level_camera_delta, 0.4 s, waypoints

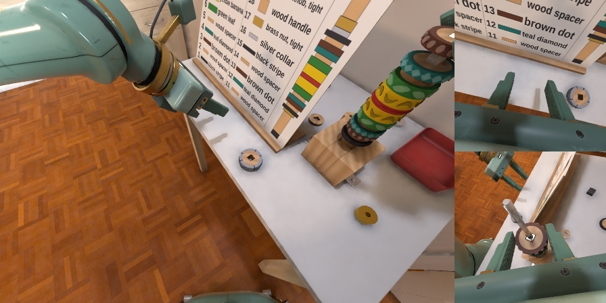R 226 78 183, -65 71 28, 40 0 92, 48. L -27 246 273, 53 76 37, 58 0 -82, 48. Base. Camera 1030, 0 85 53, 100 0 0

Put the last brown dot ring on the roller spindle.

R500514500500500500490 L500500500
